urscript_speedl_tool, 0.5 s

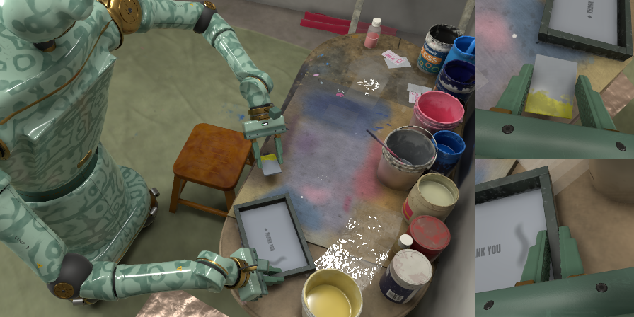R 85 993 399, 73 65 21, 24 4 -97, 12. L 79 938 706, 18 69 -71, -97 1 -24, 49. Camera 1012, -1 79 61, 100 1 0

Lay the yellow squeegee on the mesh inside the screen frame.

speedl(in_tool([0.000, 0.000, 0.000, 0.00, 0.00, 0.00]), a=5) # right
rq_move(255) # right
speedl(in_tool([0.150, 0.065, 0.141, 0.02, -0.05, 0.02]), a=5) # left
rq_move(165) # left
